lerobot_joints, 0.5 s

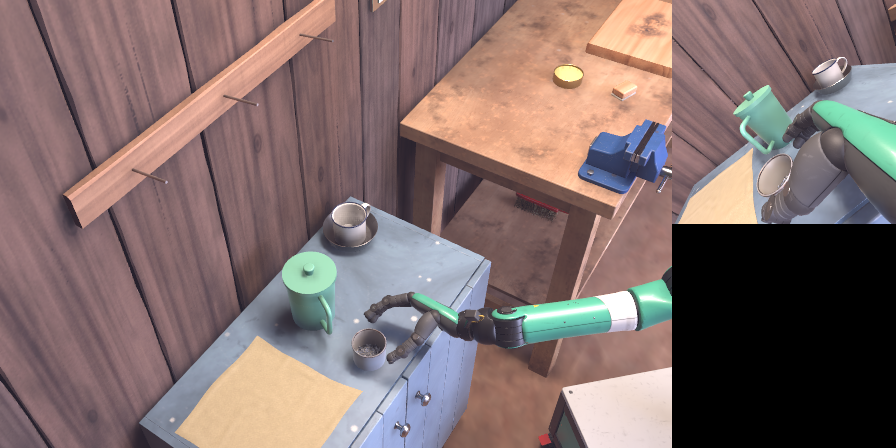R joints 6 10 75 -58 -27 138, 797 -130 72, 91 16 -39, 17 -98 0, 96, tips 22 0 154, 30 116 155, 6 117 155. Camera 1007 772 1414, -9 -68 -73, -98 18 -4
{"j1.pos": 5.5, "j2.pos": 10.5, "j3.pos": 75.0, "j4.pos": -57.7, "j5.pos": -26.9, "j6.pos": 138.2, "grip.pos": 81, "thumb_x.pos": 21.7, "thumb_y.pos": -0.2, "thumb_z.pos": 153.7, "index_x.pos": 29.7, "index_y.pos": 116.1, "index_z.pos": 154.9, "middle_x.pos": 6.0, "middle_y.pos": 116.7, "middle_z.pos": 154.6}

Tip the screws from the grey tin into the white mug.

{"j1.pos": 4.6, "j2.pos": 16.5, "j3.pos": 61.4, "j4.pos": -72.4, "j5.pos": -24.7, "j6.pos": 154.7, "grip.pos": 72, "thumb_x.pos": 21.3, "thumb_y.pos": 4.5, "thumb_z.pos": 153.7, "index_x.pos": 29.7, "index_y.pos": 110.6, "index_z.pos": 155.0, "middle_x.pos": 6.0, "middle_y.pos": 110.0, "middle_z.pos": 154.6}
